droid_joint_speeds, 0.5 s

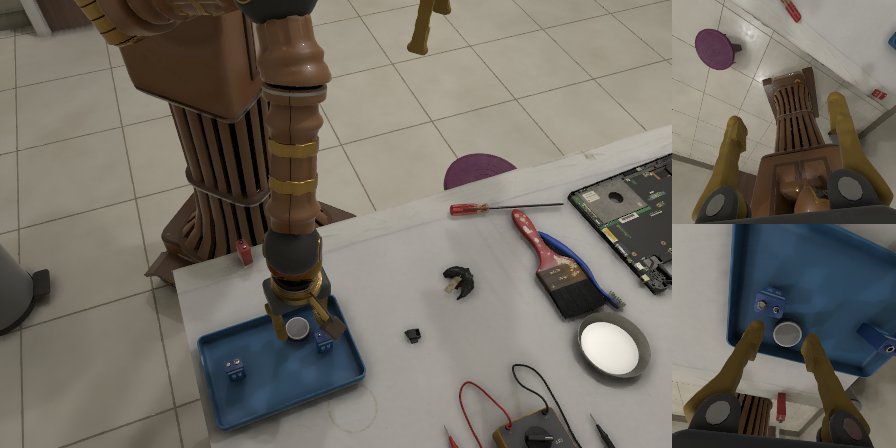R joints 120 9 -28 103 52 -27 -28, 401 -435 44, 0 0 -100, -67 -74 0, 49. L joints 119 8 80 86 118 88 -105, 430 -23 324, 0 0 -100, 0 -100 0, 100. Torso joints 315. Camera 595 -742 792, -24 54 -81, 91 42 1

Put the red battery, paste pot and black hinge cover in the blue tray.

[-0.17, -0.46, -0.14, -0.44, 0.08, -0.26, 0.72, 0.60, 0.00, 0.00, 0.00, 0.00, 0.00, 0.00, 0.00, 0.00, 0.002]
